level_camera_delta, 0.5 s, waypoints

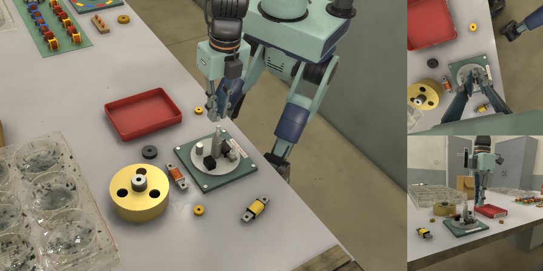R 66 640 719, 0 100 0, 86 0 50, 15. Base. Camera 755, 4 71 70, 100 -5 0

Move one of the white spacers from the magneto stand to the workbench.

R468557561500500500497 B500500500
